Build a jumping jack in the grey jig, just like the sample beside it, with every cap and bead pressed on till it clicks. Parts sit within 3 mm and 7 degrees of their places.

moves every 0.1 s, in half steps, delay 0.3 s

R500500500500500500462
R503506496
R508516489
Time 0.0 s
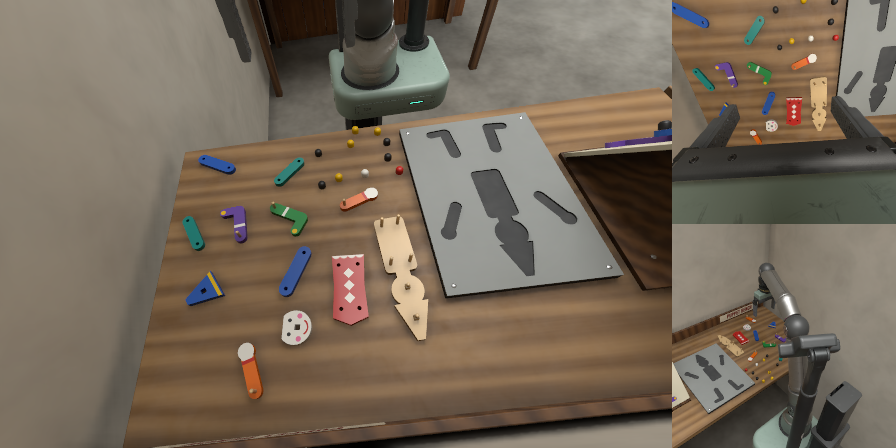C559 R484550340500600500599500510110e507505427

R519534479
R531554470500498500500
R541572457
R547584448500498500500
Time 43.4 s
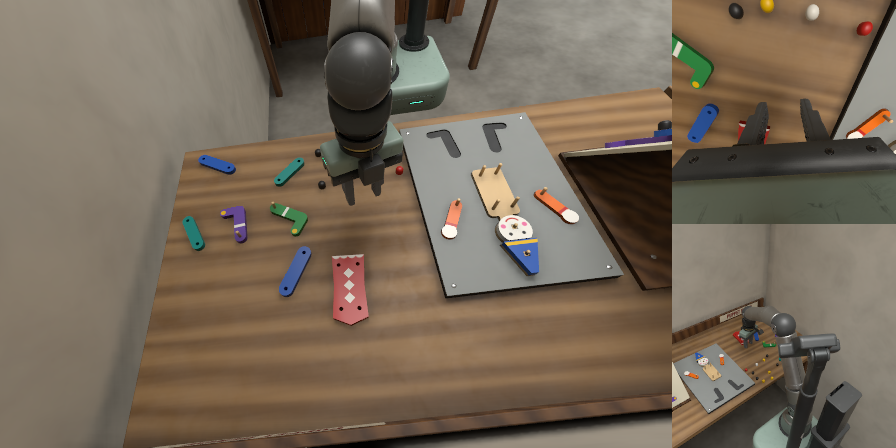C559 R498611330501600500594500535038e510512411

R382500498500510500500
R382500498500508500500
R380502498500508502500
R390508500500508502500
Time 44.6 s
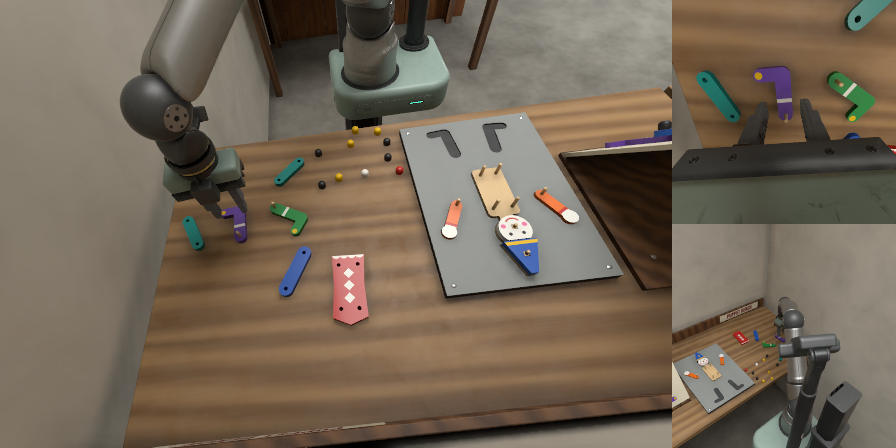C559 R440617329500600500598500521038e486524399

R500508500
R500518500
R500530500
R500536500
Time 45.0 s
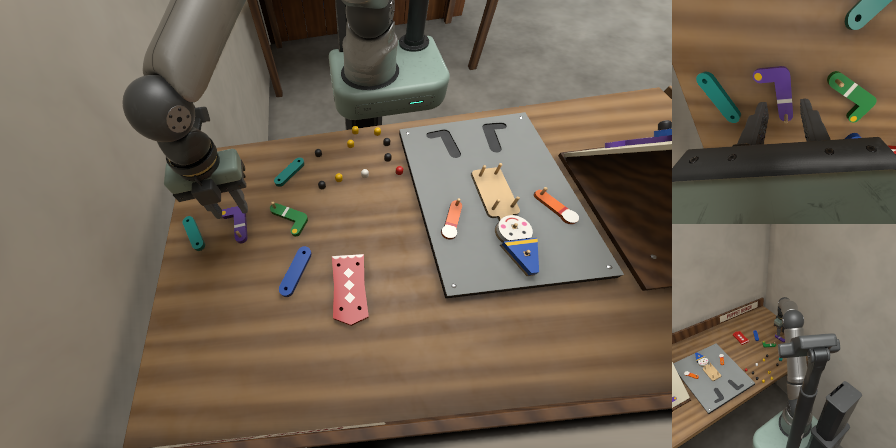C559 R440617329500600500598500521038e486524399

R500534500
R500526500
R498516500
R500510500
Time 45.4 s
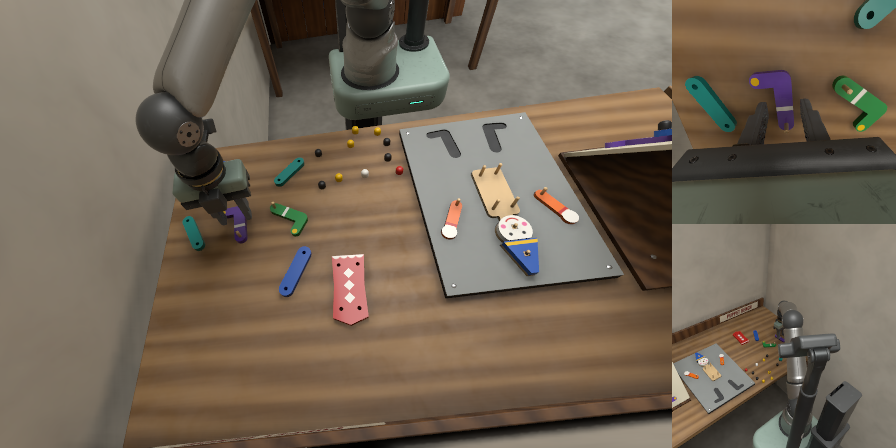C559 R440624329500600500598500521038e485526397

hold
hold
hold
R498500500498500500462
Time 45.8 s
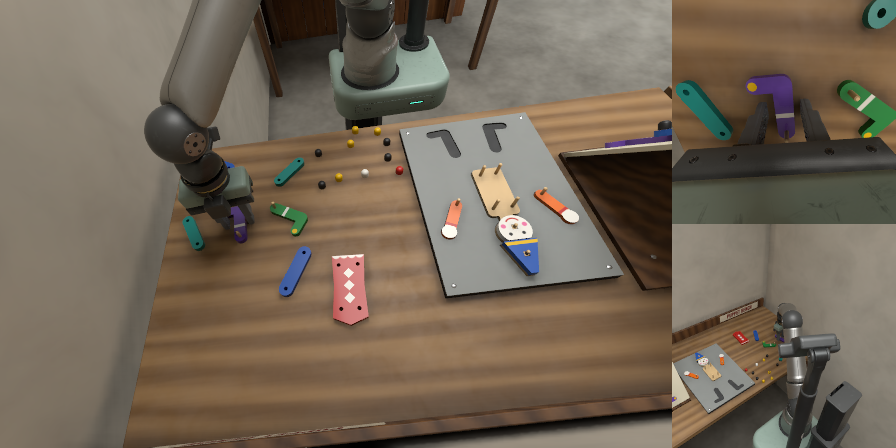C559 R440627329500600500598500521038e484527396

hold
R500500500
hold
R500494500
R500482500
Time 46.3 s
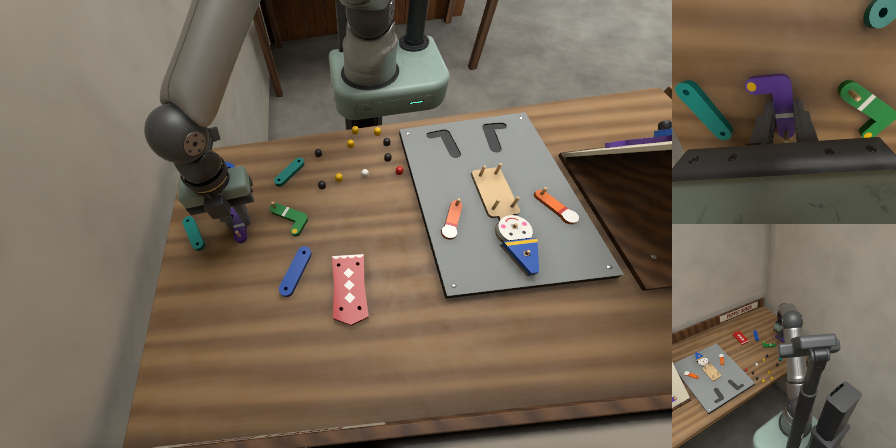C559 R439627329500600499598500521021e484527396

R511464504
R532448513
R560448525502500500500
R589462535
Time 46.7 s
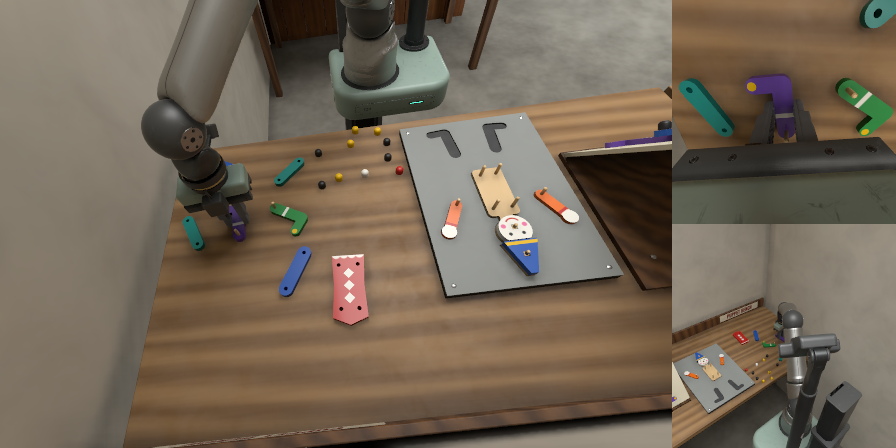C559 R440625329500600499598500521021e484526397

R606476540
R610488543
R612496543500502498500
R613500546
